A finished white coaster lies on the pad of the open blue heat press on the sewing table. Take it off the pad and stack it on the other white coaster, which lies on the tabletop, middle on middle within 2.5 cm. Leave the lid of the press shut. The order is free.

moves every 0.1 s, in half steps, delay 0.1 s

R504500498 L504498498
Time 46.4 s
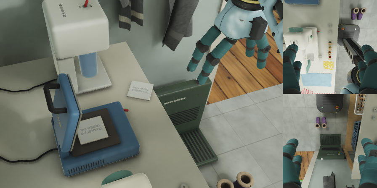C547 R624613403500600500407500463111t519434631i519566631m481566631r481434631e683593435 L542597360500600500593500538112t519566631i519434631m481434631r481566631e561574293

L499500498500498500500
L481508497501490502500e487508499
L450522495501476506500e467522499
L411544495502456510500e441542499
L375570497502438514500e418562503
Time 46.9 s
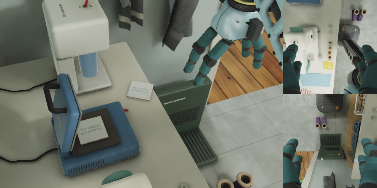C547 R624613403500600499407500463111t519434631i519566631m481566631r481434631e683593435 L539598360499600500591501542112t519566631i519434631m481434631r481566631e559575293

L347600503502422519500e400584510
L331628512501412523500e389604522
L329654528502404530500e387624536
L340672547502404536500e392636553
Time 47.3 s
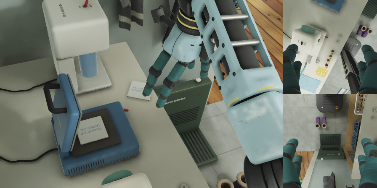C547 R623613403500600500407500463111t519434631i519566631m481566631r481434631e683593435 L512616360490600499562507578112t519566631i519434631m481434631r481566631e540592296

L362680568503408542500e402648571
L391678586507416547500e419648581
L423666603513426551500
L452644610518438551500
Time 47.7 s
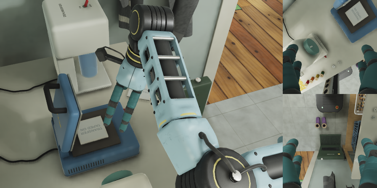C547 R623613403500600500407500463111t519434631i519566631m481566631r481434631e683593435 L490641369475597491519513597112t519566631i519434631m481434631r481566631e528610304

L477616608520452546500
L495588594519464540500e486584574
L504560575518476531500e494560557
L507534547
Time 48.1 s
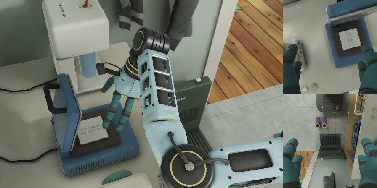C547 R624613404500600500407500463111t519434631i519566631m481566631r481434631e683593435 L483663388454588489484504599112t519566631i519434631m481434631r481566631e522631321

hold
hold
hold
L502498499501500502500
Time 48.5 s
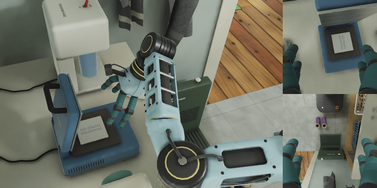C547 R624613403500600500407500463111t519434631i519566631m481566631r481434631e683593435 L483667392449585491480499598112t519566631i519434631m481434631r481566631e522633322

hold
L503500501t500497500i500504500m500504500r500496500
L499510507500498504500t500488500i500512500m500512500r500488500
L490526517498494510500t500488500i500512500m500512500r500488500
L479550533495488519500t500489500i500511500m500511500r500489500
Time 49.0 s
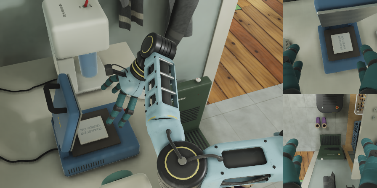C547 R624613403500600500407500463111t519434631i519566631m481566631r481434631e683593435 L483667392448585491480498598107t519561631i519438631m481438631r481562631e522633323

L470572546491484525500t500496501i500508501m500508501r500492501
L463588555489482531500t500499500i500501500m500501500r500499500e512552588
L459596557488482533500t500494500i500508501m500508501r500492501e515538596
L457594547490484533500t500484500i500523500m500523500r500477500e516522587
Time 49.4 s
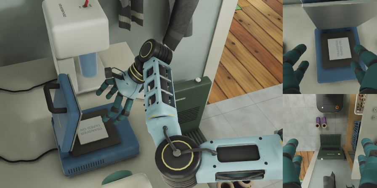C547 R624613403500600500407500463111t519434631i519566631m481566631r481434631e683593435 L477679400439577481470500596086t519552632i519449632m481449632r481551632e524643337

L455590532492488527500t500500499i500501500m500501500r500499500e516514578
L455584517493492520500t500505499i500494498m500494498r500506498e515508561
L455578506497496514500e514508548
L460564498499498509500i500494499m500494499r500506499e511506535
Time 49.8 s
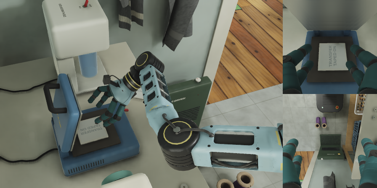C547 R624613404500600500407500463111t519434631i519566631m481566631r481434631e683593435 L470693405431567473464501593075t519547631i519456632m481456632r481544632e526645346

L468552492e507502525
L479532492
L491516493
hold
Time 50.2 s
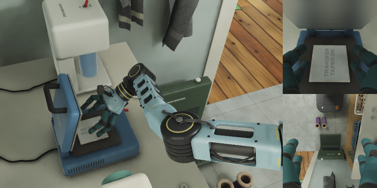C547 R624613403500600500407500463111t519434631i519566631m481566631r481434631e683593435 L464702405429564471462500593084t519550631i519450631m481450631r481550631e527645351

hold
hold
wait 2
L504496498
L506496498
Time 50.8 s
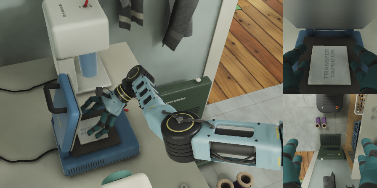C547 R624613403500600499407500463111t519434631i519566631m481566631r481434631e683593435 L463703404429564472463500593084t519550631i519450631m481450631r481550631e527645351

hold
L505496496
hold
hold
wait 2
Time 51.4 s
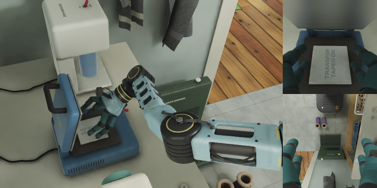C547 R624613403500600500407500463111t519434631i519566631m481566631r481434631e683593435 L463703404429564472463499593084t519550631i519450631m481450631r481550631e527645350

L503500501
L503504501
L503508501
L503512501
L504512500
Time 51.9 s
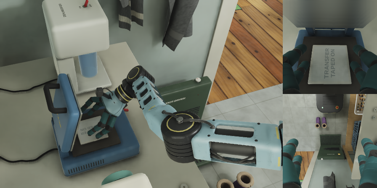C547 R624613403500600500407500463111t519434631i519566631m481566631r481434631e683593435 L463704404429564472463500593084t519550631i519450631m481450631r481550631e527646351

L504512500
L504510498
L504510498
L504510498
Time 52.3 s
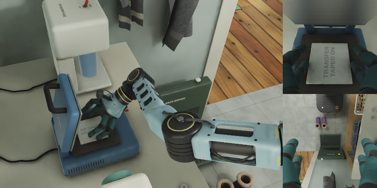C547 R624613403500600500407500463111t519434631i519566631m481566631r481434631e683593435 L463706405429564472463500593084t519550631i519450631m481450631r481550631e528646352

L502510499
L502510499
L502510499
L504498498
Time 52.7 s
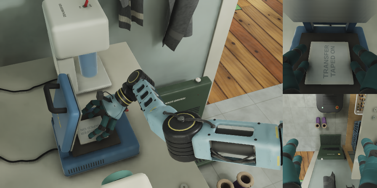C547 R624613403500600500407500463111t519434631i519566631m481566631r481434631e683593435 L463708405429564472463500593084t519550631i519450631m481449631r481550631e529647353

hold
hold
hold
Lm500502500r500499500
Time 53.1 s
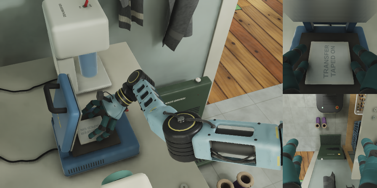C547 R623613403500600499407500463111t519434631i519566631m481566631r481434631e683593435 L464708405429564472463500593084t519550631i519450631m481449631r481551631e528647352

hold
Lt500497500i500502500m500501500r500497500
L501498497t500487500i500512500r500488500
Lr500488500
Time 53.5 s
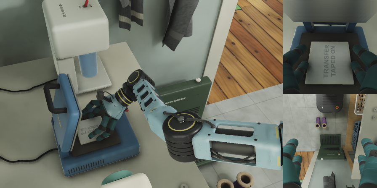C547 R624613403500600500407500463111t519434631i519566631m481566631r481434631e683593435 L464708405429564472463500593081t519548631i519451631m481449631r481550631e528647352

L501498497498498501500t500495500i500511500r500488500
Lt500497500i500505500r500495500
Lt500496500i500505500m500508501r500493500
L504498498500500500500t500486498i500518497m500523500r500479498
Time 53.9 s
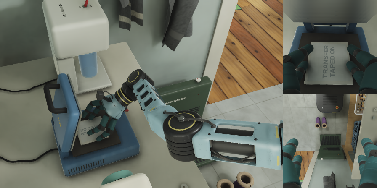C547 R624613403500600500407500463111t519434631i519566631m481566631r481434631e683593435 L463708405429564471462500593060t519538631i519463631m481448631r481542631e529647353

Lt500478495i500532492m500538496r500465493
Lt500503500i500496500m500504500r500498500
L504484500500502500500t500511502i500486502m500513500r500496500
L506464504m500515499
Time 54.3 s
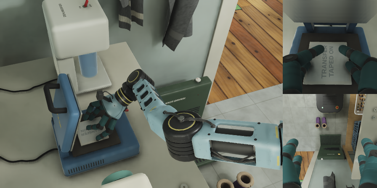C547 R624613403500600500407500463111t519434631i519566631m481566631r481434631e683593435 L464708405429564471462500593043t519531630i519472630m481454631r481541631e528647352

L519452524500512500500m500516499r500494500
L537452550500522500500m500516499r500491500
L555466577500534500500m500516499r500489500
L564480592500542500500m500517499r500487500
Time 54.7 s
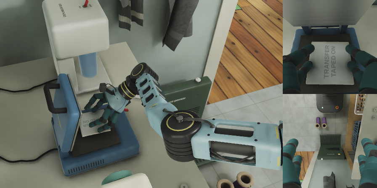C547 R624613403500600500407500463111t519434631i519566631m481566631r481434631e683593435 L467701410427564477470500595056t519536631i519464631m481457631r481544631e527645351

L570490601500546500500m500518498r500485499
L571496604500548500500m500519498r500483499
L571496604501548502500m500519498r500481499
L571498604501548502500m500520498r500480498e515494539
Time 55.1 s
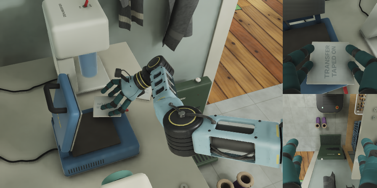C547 R624613403500600499407500463111t519434631i519566631m481566631r481434631e683593435 L477700426424564495494501600056t519536631i519464631m481458631r481545631e528645354

L573502604500546500500m500521497r500478498e518494542
L570508602500546500500m500522497r500477497
L570518603500546500500m500523497r500475497
L570528603502548499500m500524496r500474496
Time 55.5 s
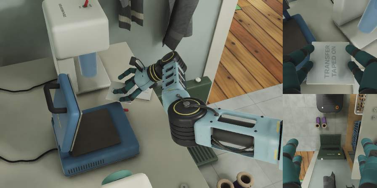C547 R624613403500600500407500463111t519434631i519566631m481566631r481434631e683593435 L488701444425564515520501598056t519536631i519464631m481458631r481545631e531644361

L570536601502548499500m500525496r500472496e534506553
L568544597502546499500m500526496r500471495e539506555
L558554584500540500500m500528496r500470495e545508555
L546564567500532500500m500529495r500468494e551516552
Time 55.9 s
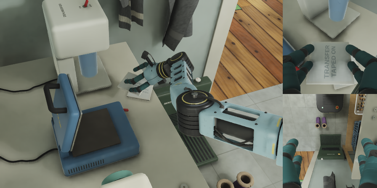C547 R624613403500600500407500463111t519434631i519566631m481566631r481434631e683593435 L499707461431564534545501589056t519536631i519464631m481458631r481544631e537646369

L532566543502522499500m500530495r500467494e547518543
L519562524m500531494r500466493e544518536
L510544509502506499500m500532494r500465493e532512523
Lm500533494r500464492
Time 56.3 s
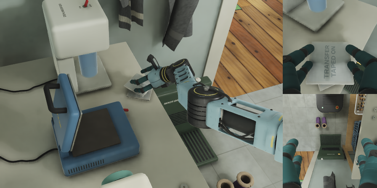C547 R624613403500600500407500463111t519434631i519566631m481566631r481434631e683593435 L504719470436564542555500583056t519536631i519464631m481457631r481544631e545649378

Lm500535493r500462491
Lm500536493r500461491
Lm500537492r500460490
Lm500538492r500459490
L501498497m500539491r500458489
L503504497m500540490
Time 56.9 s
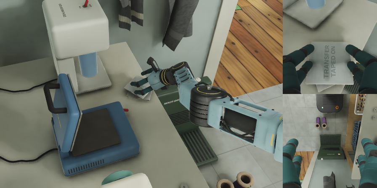C547 R624613403500600500407500463111t519434631i519566631m481566631r481434631e683593435 L504720470436564543556500583056t519536631i519464631m481457631r481544631e546649378

L503508497m500541490r500457489
L505512496m500542489r500456489
L505512496m500543489r500455488
L503512497m500544488r500454488
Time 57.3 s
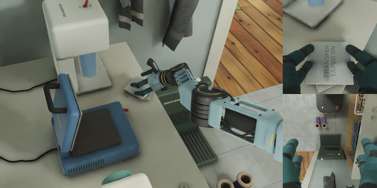C547 R624613403500600500407500463111t519434631i519566631m481566631r481434631e683593435 L504722469436564543556500583056t519536631i519464631m481457631r481544631e547650378

L503512497
L503512497m500545488r500453487e516504511
L503512497m500546487e516502511
L504510498
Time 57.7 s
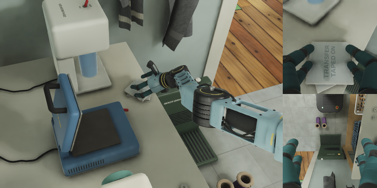C547 R624613403500600500407500463111t519434631i519566631m481566631r481434631e683593435 L504724469436564543556500583056t519536631i519464631m481457631r481543631e548651379

L503498497
hold
hold
hold
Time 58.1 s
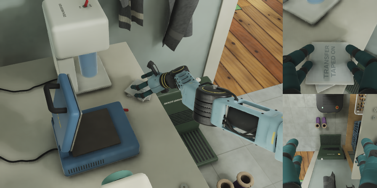C547 R624613403500600500407500463111t519434631i519566631m481566631r481434631e683593435 L505724469436564543556500583056t519536631i519464631m481457631r481543631e549651380

L501498497
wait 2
Lt500504500i500496500m500538492r500462492
Lt500518500i500487500m500492500r500508500
Lm500490500r500510500
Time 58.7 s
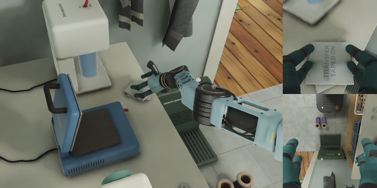C547 R624613403500600500407500463111t519434631i519566631m481566631r481434631e683593435 L505724469436564543556500583061t519539631i519462631m481457631r481544631e549650380

Lt500515500i500490500m500488499r500512499
Lt500510500i500492500m500486498r500514498
Li500494500m500489498r500511498
Li500494500m500495500r500505500
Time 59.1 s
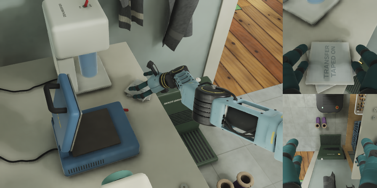C547 R624613403500600499407500463111t519434631i519566631m481566631r481434631e683593435 L504725469436564543556500583093t519559631i519449631m481444630r481556630e549650380

Li500494500m500498501r500502501
Li500494500m500499501r500501501
Li500495500
hold
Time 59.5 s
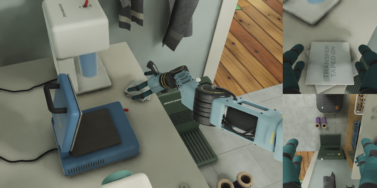C547 R624613403500600500407500463111t519434631i519566631m481566631r481434631e683593435 L504725469436564543556500583101t519560631i519443631m481440631r481560631e549650380

hold
L504476498
L503452497
L496424486500498500500
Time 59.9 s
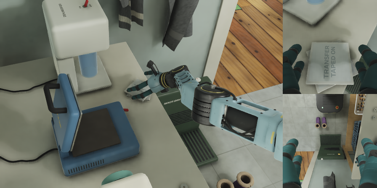C547 R624613404500600499407500463111t519434631i519566631m481566631r481434631e683593435 L505722469436564543556500583104t519560631i519440631m481440631r481561631e547649379

L486408473501494497500
L472400451500486496500
L459400431501478493500
L451402417501474491500
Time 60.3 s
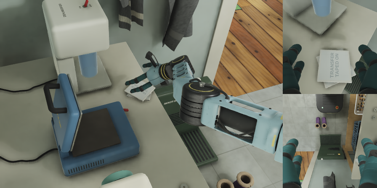C547 R624613403500600499407500463111t519434631i519566631m481566631r481434631e683593435 L502709465436565540552499585104t519560631i519440631m481440631r481561631e539642374

L448404409500472489500
L447404407498472490500
L447404407498470490500
L446404410498470490500
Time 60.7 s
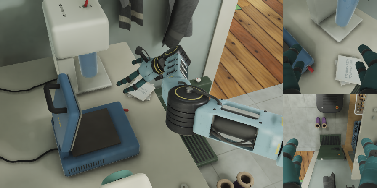C547 R624613403500600499407500463111t519434631i519566631m481566631r481434631e683593435 L492692448434569529537496593104t519560631i519440631m481440631r481561631e527632358

L446404410500470489500
L446406410500470489500
L447406407500470489500
L447406407498470490500
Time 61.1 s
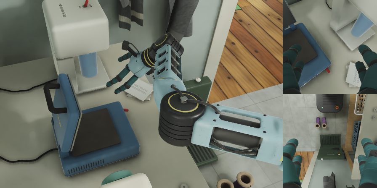C547 R624613403500600499407500463111t519434631i519566631m481566631r481434631e683593435 L483677434434573519521494598104t519560631i519440631m481440631r481561631e523626347

L445406408498470490500
L444410405500470489500
L443418403500468489500
L440430397500466489500
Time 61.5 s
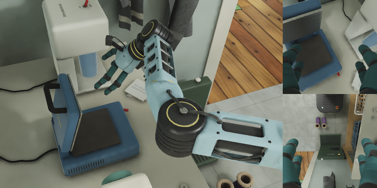C547 R624613403500600499407500463111t519434631i519566631m481566631r481434631e683593435 L474662418436577508505493600104t519560631i519440631m481440631r481561631e521622338

L437442394499466487500
L436454392499466487500
L435466391499466487500
L436474392500466489500
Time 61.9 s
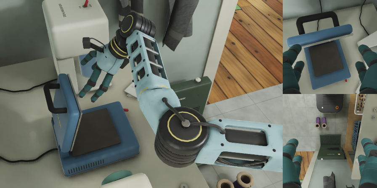C547 R624613403500600499407500463111t519434631i519566631m481566631r481434631e683593435 L463655401442581497486494599104t519560631i519440631m481440631r481561631e521621331

L434484393500466489500
L435502406499470492500
L441520423499476494500
L451534447
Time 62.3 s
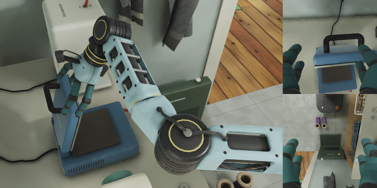C547 R624613403500600500407500463111t519434631i519566631m481566631r481434631e683593435 L452654385448584487469495595104t519560631i519440631m481440631r481561631e521621328

L464538468499492498500
L478528484
hold
hold
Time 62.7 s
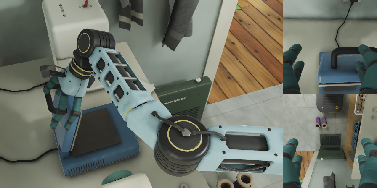C547 R623613403500600500407500463111t519434631i519566631m481566631r481434631e683593435 L447660381450585485465496594104t519560631i519440631m481440631r481561631e521622329

hold
hold
L499508498
L494520496499500503500
L491528493
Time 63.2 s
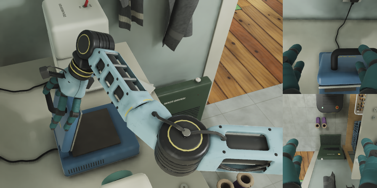C547 R624613403500600500407500463111t519434631i519566631m481566631r481434631e683593435 L446660381449585485465496594104t519560631i519440631m481440631r481561631e521622329

L488530492
L489528494
L494524496
L509518501499500503500
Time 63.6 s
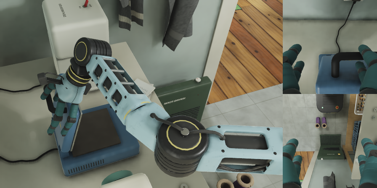C547 R624613403500600500407500463111t519434631i519566631m481566631r481434631e683593435 L444665380449584484465496594104t519560631i519440631m481440631r481561631e521623329

L527510508498500505500
L549508518496500511500
L565508524495500513500t500500499
L578516529494500516500
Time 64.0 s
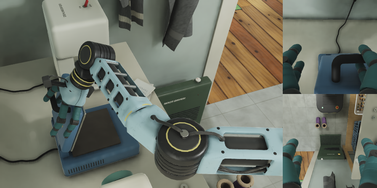C547 R624613403500600500407500463111t519434631i519566631m481566631r481434631e683593435 L447667381446583484465496594104t519560631i519440631m481440631r481561631e521624328

L585524531492500517500t499499499
L586534533492500517500
L585542531492500517500t500500501
L581550531493500518500r500499501e498508520
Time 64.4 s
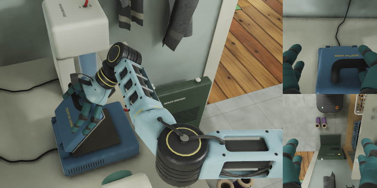C547 R624613403500600499407500463111t519434631i519566631m481566631r481434631e683593435 L461672387437575480466496594103t518559630i519440631m481440631r481561631e521625326

L577558528493498518500e499510529
L570562526493500518500r500498501e499510538
L564566522494500516500e500516541
L552562519493500514500e502524545
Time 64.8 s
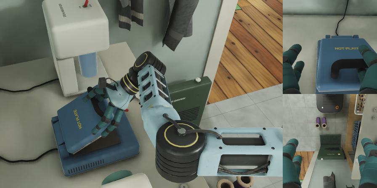C547 R624613403500600500407500463111t519434631i519566631m481566631r481434631e683593435 L471680391431568477466497594104t518560631i519440631m481440631r481560631e521627330

L540556513495498513500r500499500e503524538
L530546509496500511500r500500499e503522533
L524536505497500508500r500502499e503514527
L519526503498500505500r500503498
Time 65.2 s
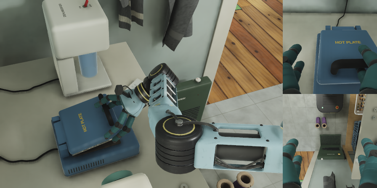C547 R624613403500600500407500463111t519434631i519566631m481566631r481434631e683593435 L479691395425561475466498594104t518560631i519440631m481440631r481559631e521631337

L514518503r500504498
L510512502
L507508501501500502500r500503499
L507506501r500502500
